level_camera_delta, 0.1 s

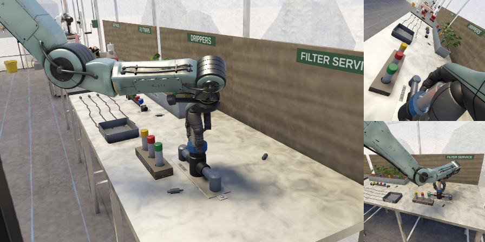R 26 391 866, 0 100 1, -13 -1 99, 50, tips 20 21 148, 31 90 150, 8 91 150, -14 52 67. Base. Camera 500, -2 35 94, 100 5 0

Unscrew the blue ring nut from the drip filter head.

R500498500500462500485t501526494i498485497m500487496r500499500 B500500500
